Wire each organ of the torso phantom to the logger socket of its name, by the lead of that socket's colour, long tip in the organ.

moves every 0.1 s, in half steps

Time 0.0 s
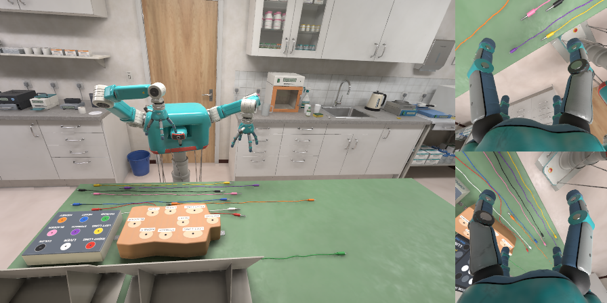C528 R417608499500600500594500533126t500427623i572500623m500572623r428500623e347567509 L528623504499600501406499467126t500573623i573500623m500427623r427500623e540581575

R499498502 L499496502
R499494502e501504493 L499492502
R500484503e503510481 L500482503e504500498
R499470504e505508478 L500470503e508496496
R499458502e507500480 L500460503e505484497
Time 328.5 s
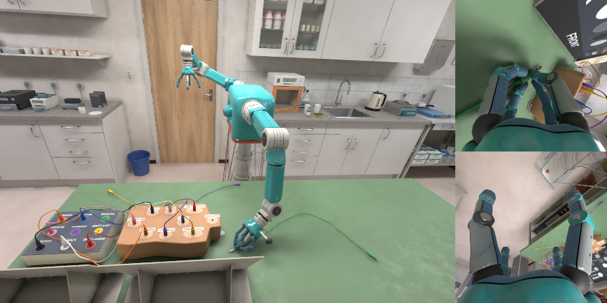C528 R436569611500600500509500400126t500427623i572500623m500572623r428500623e451548672 L521688394436565459499446416010t500507624i517500622m500483622r490500624e551584439

Lt500496499r507500499
Lt500491494i491500496m500509496r513500492
Lt500478483i472500482m500528482r530500475
Lt500469470i460500464m500540464r540500454
Lt500467467i460500460m500541459r540500450
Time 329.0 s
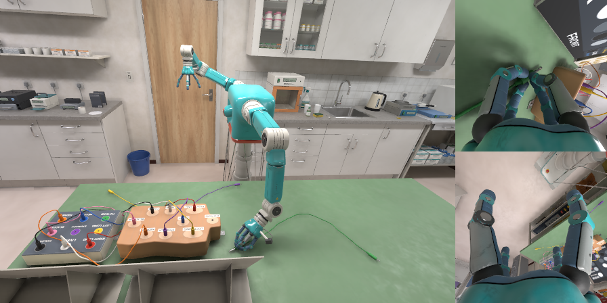C528 R436569611500600500509500400126t500427623i572500623m500572623r428500623e451548672 L521688394436565459499446416004t500503622i514500621m500486621r494500623e551584439

Lt500469469
Lr540500451
L505498504m500540460
L505492504
L506480502t500471471i461500461
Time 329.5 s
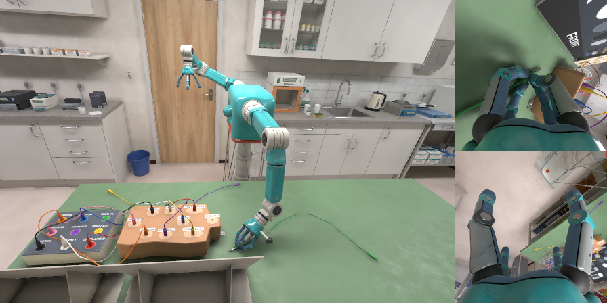C528 R436569611500600500509500400126t500427623i572500623m500572623r428500623e451548672 L522688394437566459499447415003t500501621i513500621m500485622r494500623e551583439

L506466502t500473474i463500465m500539463r539500455
L506462505t500477481i468500474m500534472r535500466
L505466504t500479483i470500477m500532475r533500469
L503480500
L502492501
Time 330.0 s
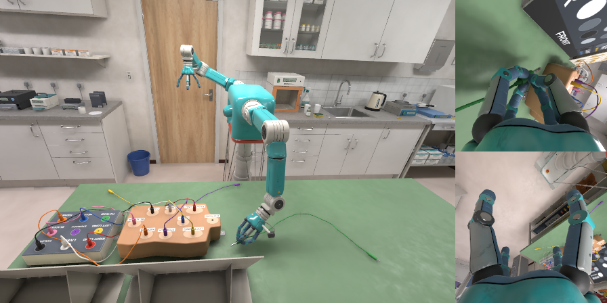C528 R436569611500600500509500400126t500427623i572500623m500572623r428500623e451548672 L523680395437566459499447415003t500501621i514500621m500485622r494500623e550575440

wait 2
Li470499477
Li470499477
L501496498i470499477m499533475
L504480501500502500500i470499477m499533475
L506462502499508494500i470499477m499533475
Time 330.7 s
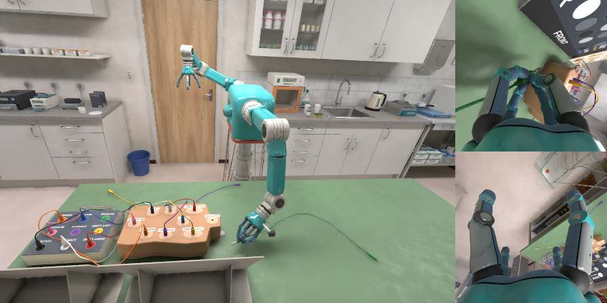C528 R436569611500600500509500400126t500427623i572500623m500572623r428500623e451548672 L523679395437566460498447415003t500501621i514500621m500485622r494500623e550574440

L509440505501524490500i470499477
L510424506503540487500i470499477
L509418505505552481500i470499477m499533475
L506418502508558475500i470499477m499533475
L503422500512558471500i470499476m499533474
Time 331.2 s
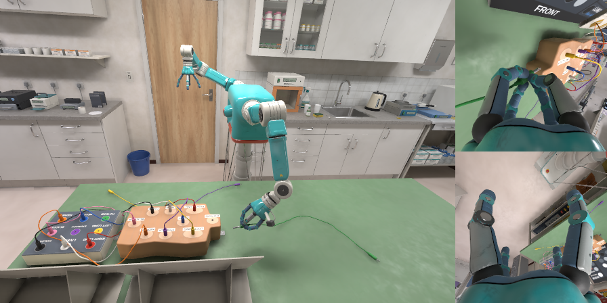C528 R436569611500600500509500400126t500427623i572500623m500572623r428500623e451548672 L525657396439578491454455424003t500501621i514500621m500485622r494500623e545558443

L493428496510558466500i470499476m499533474
L473438488507558464500i470499477m499533474
L457452480507554464500i470499477m499533474
L450474479504540467500i470499477m499533474
L449494483497528472500i470499477m499533474
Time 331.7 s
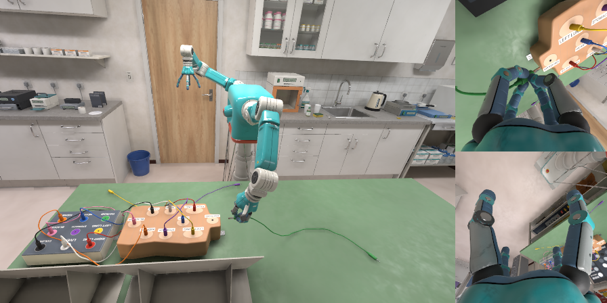C528 R436569611500600500509500400126t500427623i572500623m500572623r428500623e451548672 L515646393468593518414480452003t500501621i514500621m500485622r494500623e542555444

L448500488496524476500i470499477m499533474
L449494496495524472500i470498477m499533474
L450482513487526463500i470498477m499533474
L451470527479530456500i470498477m498533474
L459462536472534456500i470498477m498533474
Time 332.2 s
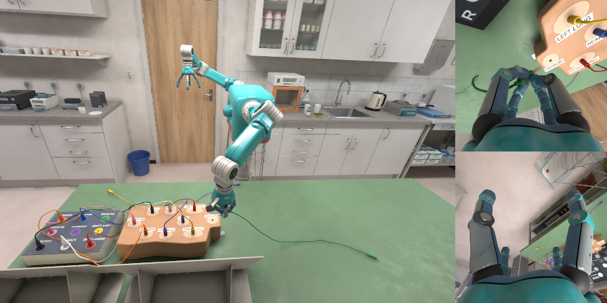C528 R436569611500600500509500400126t500427623i572500623m500572623r428500623e451548672 L502643395499599514404503473003t500501621i514500621m500485622r494500623e541560442

L468462538465538458500i470498477m498533474
L477464540458542463500i470498477m498533474
L481466541454544467500i470498477m498533474
L481470544454544474500i470498477m498533474
L480476546454544480500i470498477m498533474
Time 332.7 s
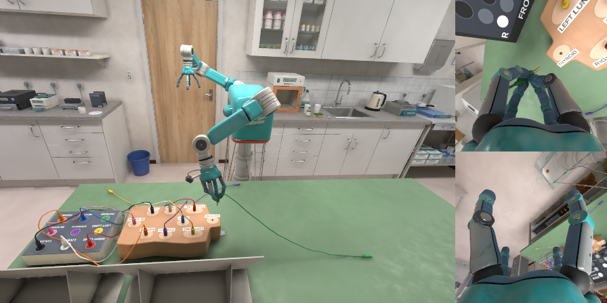C528 R436569611500600500509500400126t500427623i572500623m500572623r428500623e451548672 L494633407529589465406534506003t500501621i514500621m500485622r494500623e538549446

L479494550455546486500i470498477m498533474e491482511
L480516549460544492500i470498477m498533474e499518492
L487546528473528498500i470498477m498533474e521584463
L496570507486512501500i470498477m498533474
L500578497494502501500t500477481i468498475m498535471r535500466
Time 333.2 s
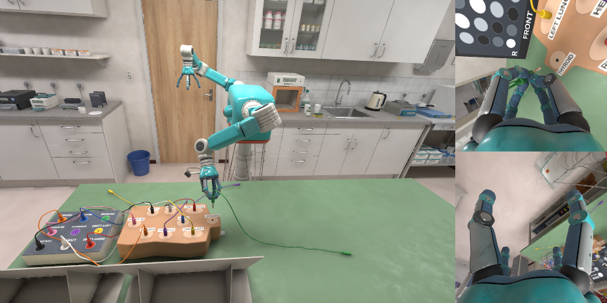C528 R436569611500600500509500400126t500427623i572500623m500572623r428500623e451548672 L491644414521575437412542521003t500501621i514500621m500485622r494500623e540562442

L500568497503494500500t500479483i470498477m498533474r533500469
L499554502506492499500i470498477m498533474
L502536501504494498500i470498477m498533474
L503520500503496500500i470497477m498533473
Li470497477m498533473
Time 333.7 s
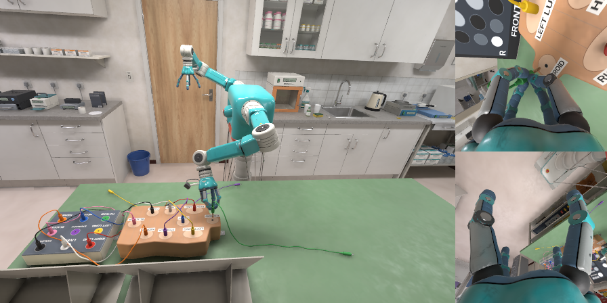C528 R436569611500600500509500400126t500427623i572500623m500572623r428500623e451548672 L491656414525577441411542517003t500501621i514500621m500485622r494500623e542582439

Li470497477m498533473
Li470497477m498533473
Li470497477m497533473
Li470497477m497533473
Li470497477m497533473
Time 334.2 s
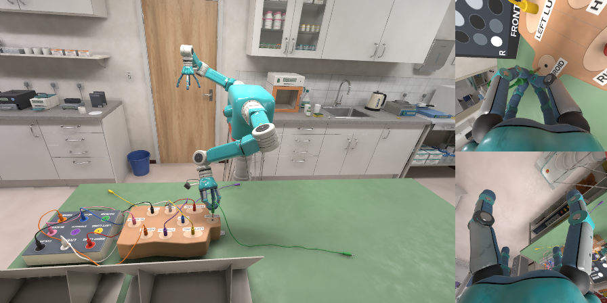C528 R436569611500600500509500400126t500427623i572500623m500572623r428500623e451548672 L491656414525577441411542517003t500501621i514500621m500485622r494500623e542582439

Li470497477m497533473
Li470497477m497533473
Li470497477m497533473
L500502500i470497477m497533473
L500512500506500502500i470497477m497533473
L502518501509500505500i470497477m497533473
L503516500i470497477m497533473
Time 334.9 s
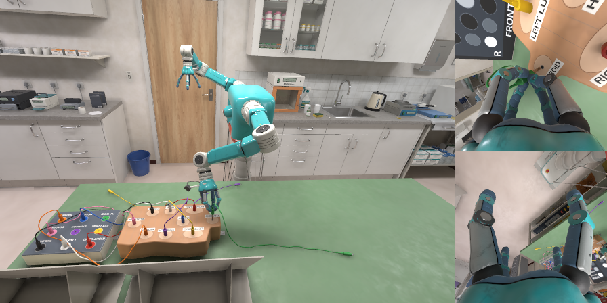C528 R436569611500600500509500400126t500427623i572500623m500572623r428500623e451548672 L491659414524579444410540519003t500501621i514500621m500485622r494500623e542582439

L503512500i470497477m497533473
L503508500i470497477m497533473
L503504500i470496477m497533473
L506504499i470496477m497533473
L506506499i470496477m497533473
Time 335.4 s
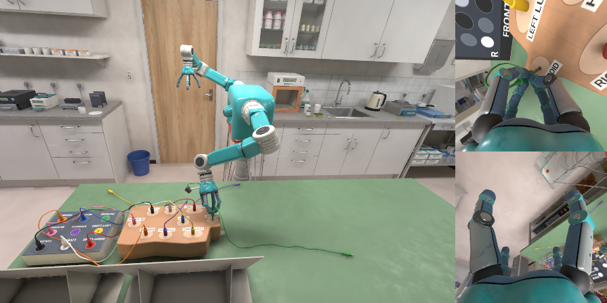C528 R436569611500600500509500400126t500427623i572500623m500572623r428500623e451548672 L491661414523580444410539519003t500501621i514500621m500485622r494500623e543584439

L503508500t500477480i468497473m497536469r536500464
L501506498t500474476i464497468m497539464r538500458
Lt500472472i462497462m498541458r540500451
Li462497462m498541457
Li462497462m497541458
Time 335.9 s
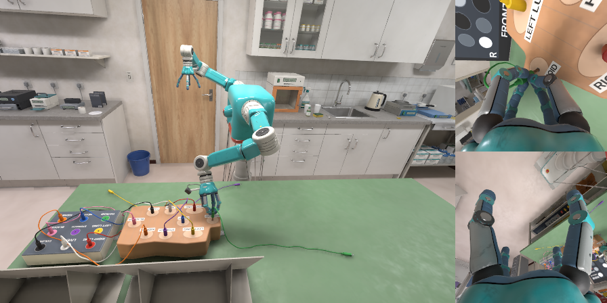C528 R436569611500600500509500400126t500427623i572500623m500572623r428500623e451548672 L491663414523580444410539519003t500501620i513500621m500485622r494500623e543586439

Li462497462m497541458
Li462497462m497541457
Li462497462m497541457
Li462497462m497541457
L503500500i462497462m497541457
L503508500i462497462m497541457
L500516500i462497462m497541457
L502522501i462497462m497541457
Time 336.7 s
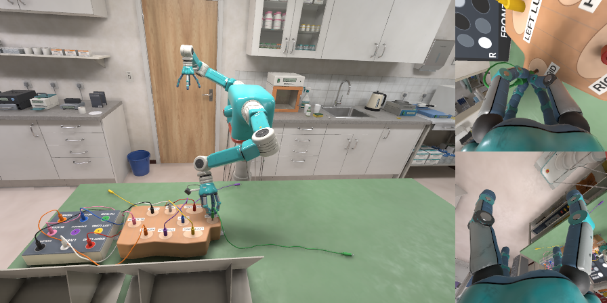C528 R436569611500600500509500400126t500427623i572500623m500572623r428500623e451548672 L491664415523579444410539519002t500500620i513500621m500485622r494500623e542587439

L503522500i462497462m497541457
L503524500i462497462m497541457
L503530500i462497463m497541457
L502536501i461500460m500541459
L502532501
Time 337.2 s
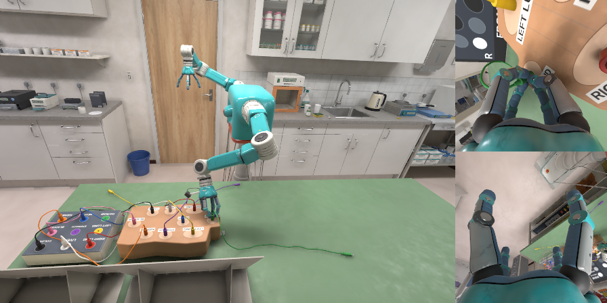C528 R436569611500600500509500400126t500427623i572500623m500572623r428500623e451548672 L490668415523579443410540519002t500500620i513500621m500484622r494500623e542592439

Li462500460
hold
hold
L502510501t500475475i463500462m500541461r539500454
L502500501t500486487i472500477m500532476r529500472
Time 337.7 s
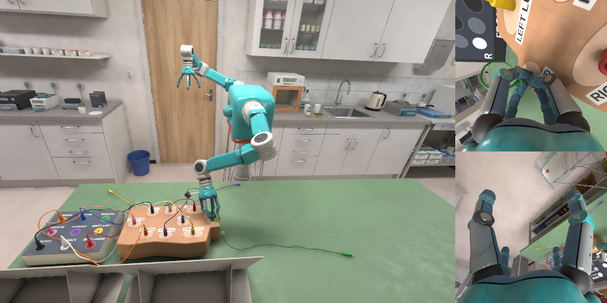C528 R436569611500600500509500400126t500427623i572500623m500572623r428500623e451548672 L490668415523579443410540519002t500499619i513500621m500484622r494500623e542592439

L502498501t500507499i492500495m500511494r504500493
Lt500520504i506500502m500497501r487500501
L502498501i508500502m500496501
Li508500502m500496501r490500502
L500496500i506500502r493500502
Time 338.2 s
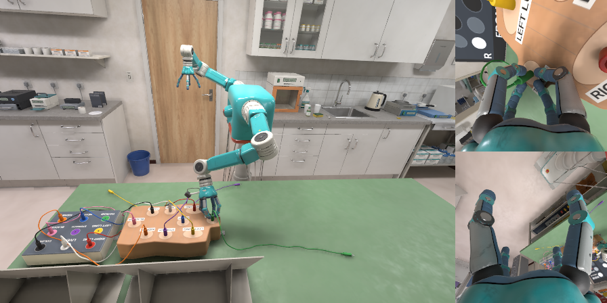C528 R436569611500600500509500400126t500427623i572500623m500572623r428500623e451548672 L490668415523579444410540519023t500516622i520500623m500480623r485500622e542591439

Lt500506502i502500501r493500502
L499490504i499500500m500500501r493500502
L497482510t500506501m500501500r493500501
L496468515t500503501r496500501
L493456520t500499500r501500500
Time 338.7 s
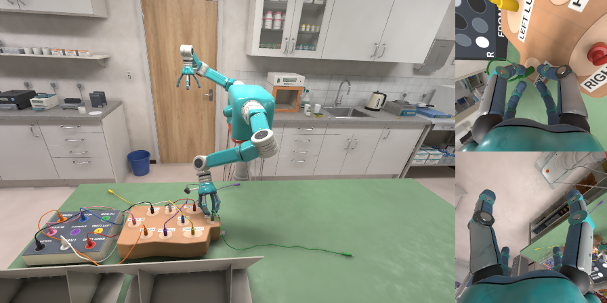C528 R436569611500600500509500400126t500427623i572500623m500572623r428500623e451548672 L490664417523579444410540519029t500522624i520500624m500479623r478500623e542588439

L492440525
L491426526
L491420526
L494426523
L496440517
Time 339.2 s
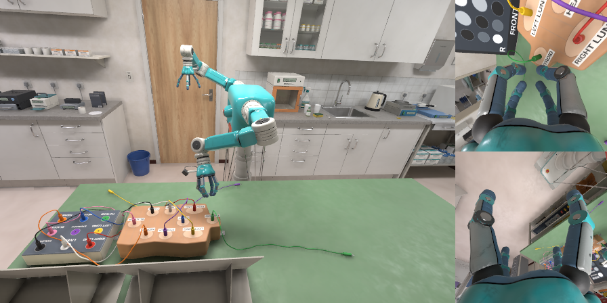C528 R436569611500600500509500400126t500427623i572500623m500572623r428500623e451548672 L487646423523579444410539519027t500520624i520500624m500480623r480500623e540575439

L498458512
L501476506
hold
hold
hold
hold
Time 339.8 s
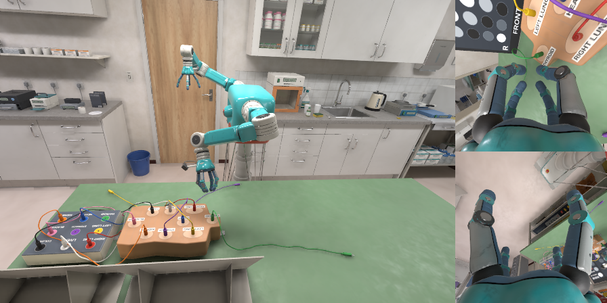C528 R436569611500600500509500400126t500427623i572500623m500572623r428500623e451548672 L486640425523580444410540519027t500520624i520500624m500480623r480500623e540571440

B498500500
B490500500
L503498500 B476500500
B463500500
B454500500
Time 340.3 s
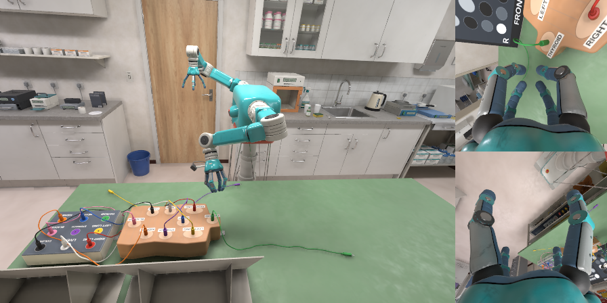C528 R445569612501600500509500400126t500427623i572500623m500572623r428500623e461548673 L495640426523579444410540519027t500520624i520500624m500480623r480500623e550571440

B452500500
B456500500
B467500500
B483500500
hold
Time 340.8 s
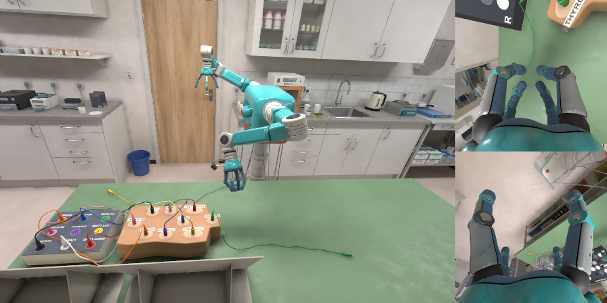C528 R466568613500600500509500400126t500427623i572500623m500572623r428500623e480548675 L516640428523580444410539519027t500520624i520500624m500480623r480500623e569571442

hold
hold
hold
hold
hold
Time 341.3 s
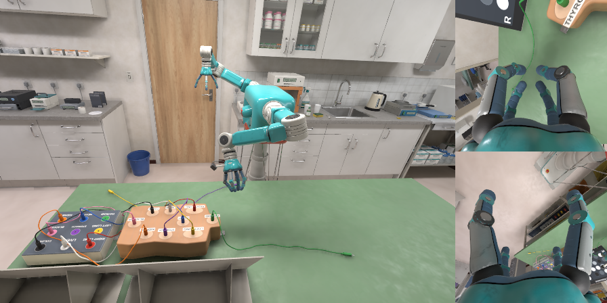C528 R465569613500600500509500400126t500427623i572500623m500572623r428500623e480548675 L516640428523580444410539519027t500520624i520500624m500480623r480500623e569571442

hold
hold
hold
L519500495500498500500
L539504491501496498500
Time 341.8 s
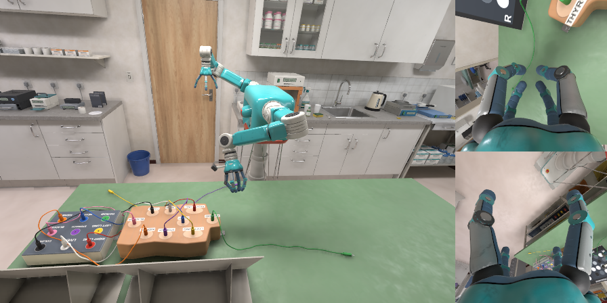C528 R465569613500600500509500400126t500427623i572500623m500572623r428500623e480548675 L517640427523580444410540518027t500520624i520500624m500480623r480500623e569569443

L561512486501492498500
L581520481503486500500
L596526476504480498500
L602532471504476498500
L605538471504472498500
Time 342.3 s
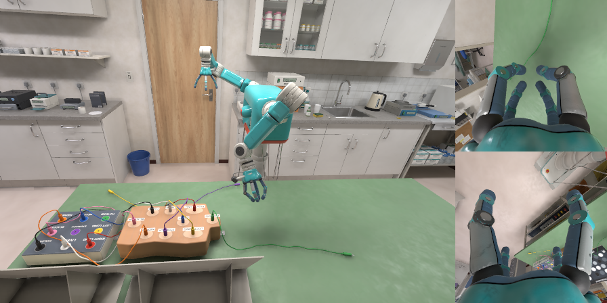C528 R465569613500600500509500400126t500427623i572500623m500572623r428500623e480548675 L542648420534580451409541503027t500520624i520500624m500480623r480500623e564544452

L605540471503470497500
L604538472501470496500
L602536471501468496500
L605532471499468494500
L607526469501468493500
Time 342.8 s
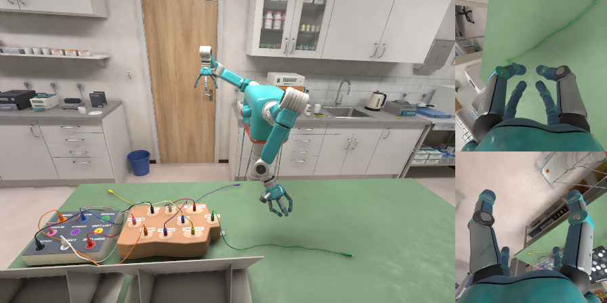C528 R465569613500600500509500400126t500427623i572500623m500572623r428500623e480548675 L572658413551578464414545477027t500520624i520500624m500480623r480500623e566548450

L608518470499466492500
L608510470496468492500
L609504469496470492500
L609498469496470492500
L612490469495470491500
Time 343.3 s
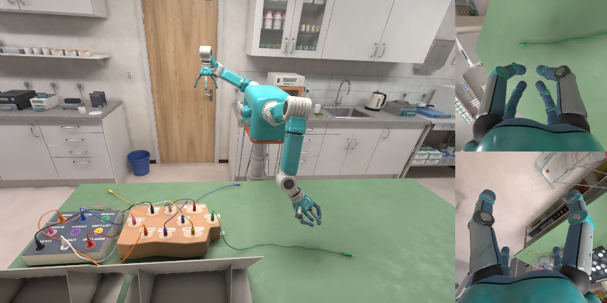C528 R465569613500600500509500400126t500427623i572500623m500572623r428500623e480548675 L602659405565573479429550451027t500520624i520500624m500480623r480500623e570554447

L611486470495472491500
L611488470496476492500
L608496470496478492500
L596512473496482492500
L575528479498488493500
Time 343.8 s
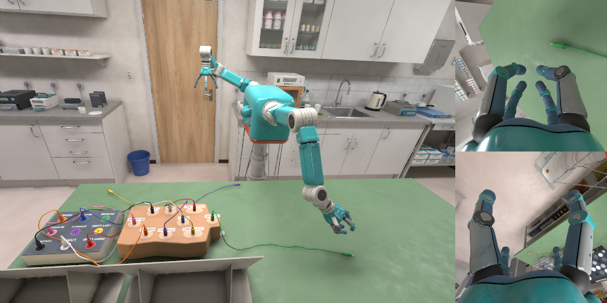C528 R465569613500600500509500400126t500427623i572500623m500572623r428500623e480548675 L628659398573567491443553437027t500520624i520500624m500480623r480500623e577564444

L544536488498494496500
L517534496
L501520498498500499500
hold
hold
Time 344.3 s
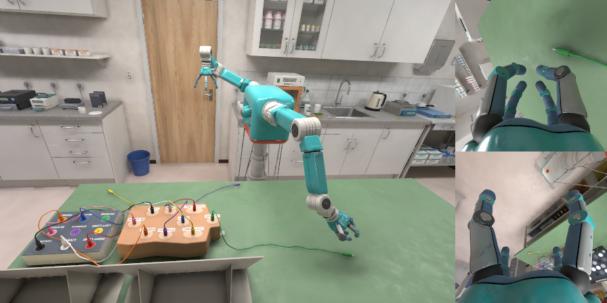C528 R465569613500600500509500400126t500427623i572500623m500572623r428500623e480548675 L634666396575565492447554435027t500520624i520500624m500480623r480500623e581573443

hold
L502514494
L503532487
L504552483
L504564477
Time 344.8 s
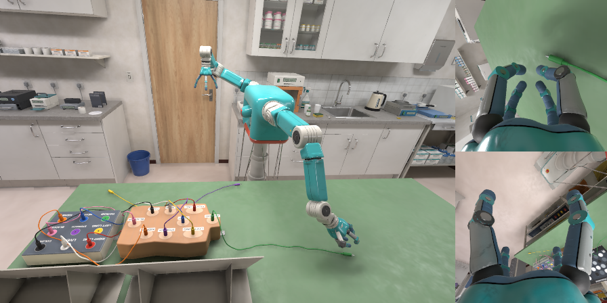C528 R465569613500600500509500400126t500427623i572500623m500572623r428500623e480548675 L635674393575565492447554435027t500520624i520500624m500480623r480500623e584581443

L504562480
L503554487
L502540494
L501526498
L501516498
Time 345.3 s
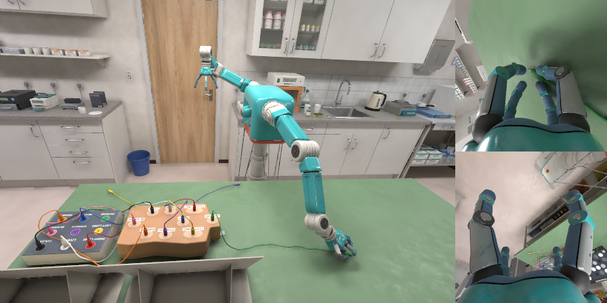C528 R465569613500600500509500400126t500427623i572500623m500572623r428500623e480548675 L635686391575565492446554435027t500520624i520500624m500480623r480500623e586598445

L501510498499500502500t500495500i495500500m500504500r505500500
L499508502t500495500i494500500m500505500r505500500
L499508502t500495500i494500500m500505500r505500500
L499508502t500501500i494500499m500505500r499500500
L499508502i494500500m500505500
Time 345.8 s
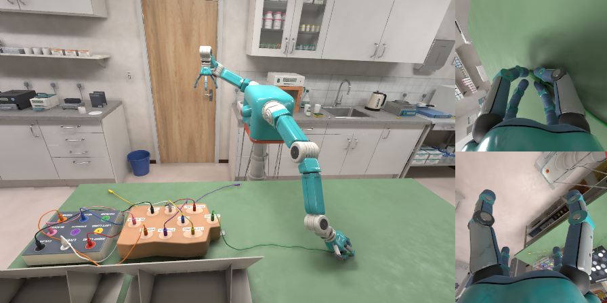C528 R465569614500600500509500400126t500427623i572500623m500572623r428500623e480548675 L635687391575565492446553434017t500515623i513500623m500485623r484500623e586600445

Li494500500m500506500
Li494500499m500506499
Li494500499m500506499
Li494500500m500506500
Li495500500
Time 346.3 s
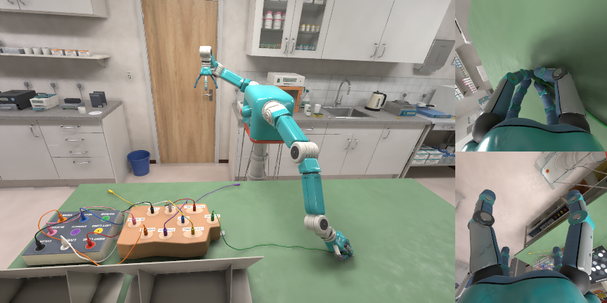C528 R465569614500600500509500400126t500427623i572500623m500572623r428500623e480548675 L635687390575565492447553435011t500516623i507500624m500492624r484500622e586600445

Lm500506499
Lt500487493i479500485m500520485r518500490
Lt500475483i464500465m500535466r534500474
Lt500468473i459500446m500541448r541500458
Li459500447m500539451
Lt500471475i460500449m500539452r540500459
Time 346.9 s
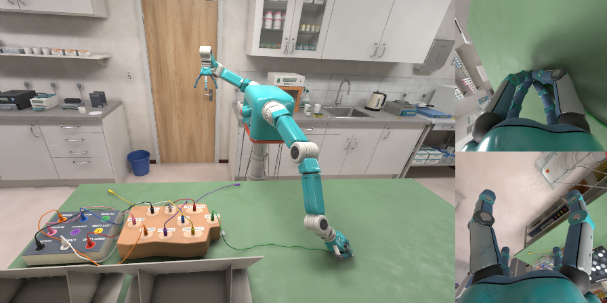C528 R465569614500600500509500400126t500427623i572500623m500572623r428500623e480548675 L635687390575565492447553434002t500511620i504500623m500496622r486500622e586601445

Lt500472476m500539453
hold
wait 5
L497500503
L497492503
L497480503
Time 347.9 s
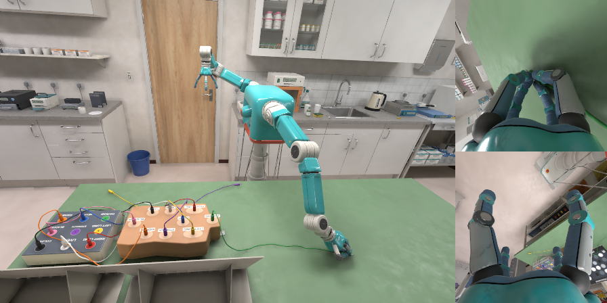C528 R465569613500600500509500400126t500427623i572500623m500572623r428500623e480548675 L634687391575566492446553435002t500511620i504500623m500496621r486500622e586599445

L497468500t500476481i463500459m500535462r537500467
L496462502t500480486i467500468m500531471r532500475
L496466502
L497480500
hold
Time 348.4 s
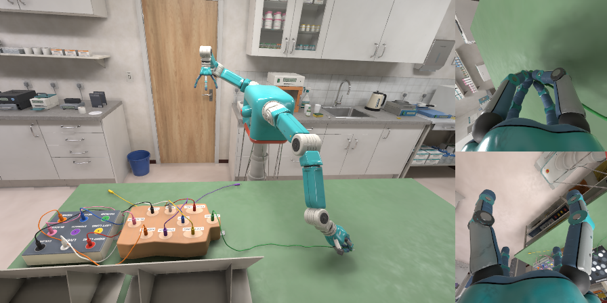C528 R465569613500600500509500400126t500427623i572500623m500572623r428500623e480548675 L633680391575566492446553435002t500511620i504500623m500495622r486500622e585590443

L502496501
hold
hold
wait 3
L493482502
L481464505497500500500
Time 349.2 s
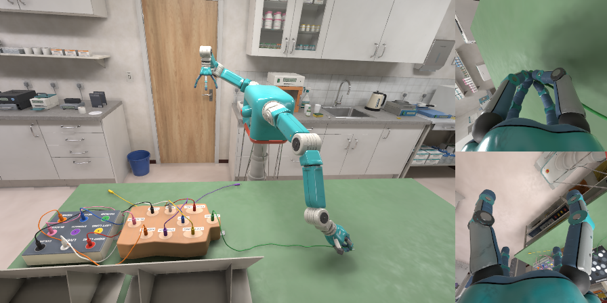C528 R465569613500600500509500400126t500427623i572500623m500572623r428500623e480548675 L632678391575566492446553435002t500511620i504500623m500495622r486500622e585588443

L458450512489496507500
L438442524481492510500
L418442536473490517500
L405450545466488521500
L402460551464484525500
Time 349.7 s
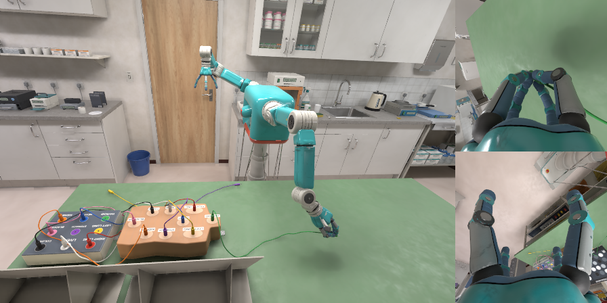C528 R465569613500600500509500400126t500427623i572500623m500572623r428500623e480548675 L614665398568571482446532422002t500511620i504500623m500495622r486500622e575563444

L402468551463482529500
L404472553462480533500
L405474551462478536500
L406474550464476537500
L407474545465474539500
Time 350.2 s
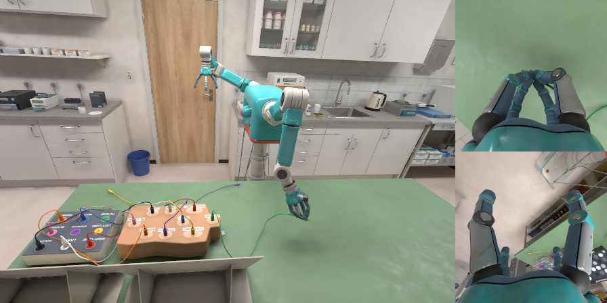C528 R465569613500600500509500400126t500427623i572500623m500572623r428500623e480548675 L586657411549580466459487410002t500511620i504500623m500495622r486500622e566545452

L407474537467474543500
L405474533468474544500
L403474526470474545500
L401474519471474547500e505486509
L402474512476474548500
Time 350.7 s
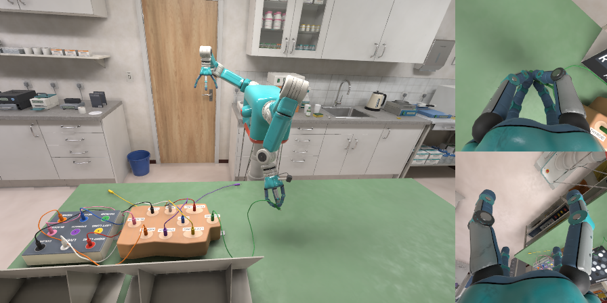C528 R465569613500600500509500400126t500427623i572500623m500572623r428500623e480548675 L559651419525583450494450414002t500511620i504500623m500495622r486500622e566537457

L401472506480476549500
L395470501483476548500
L393472497484478547500
L391472493487480547500
L391470490490482544500
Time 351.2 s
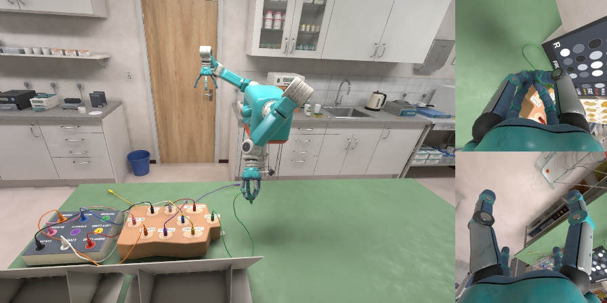C528 R465569613500600500509500400126t500427623i572500623m500572623r428500623e480548675 L529644418501580440536443426002t500511620i504500623m500495622r486500622e570541454

L396470491492484538500
L406474491494488532500
L427478494496492523500
L449484496498494514500
L476490498
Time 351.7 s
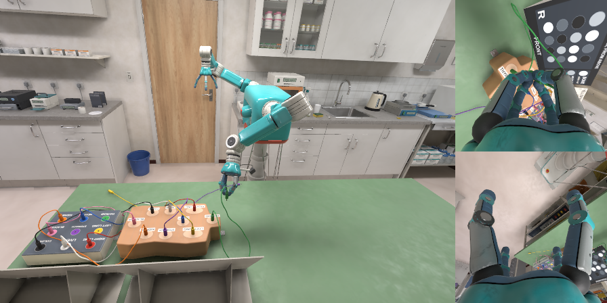C528 R465569613500600500509500400126t500427623i572500623m500572623r428500623e480548675 L507638416488576436557452433002t500511620i504500623m500495622r486500622e570553448

L494496501
hold
hold
hold
hold
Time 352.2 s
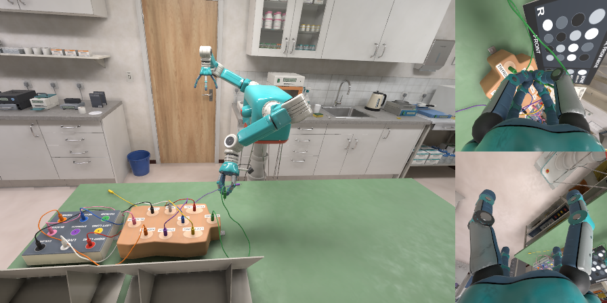C528 R465569613500600500509500400126t500427623i572500623m500572623r428500623e480548675 L504638416488575435558452434002t500511620i504500623m500495622r486500622e569553447

hold
hold
hold
R502488501e500490500 L501488498e500490500
R502472501e502474501 L501472498e500476500
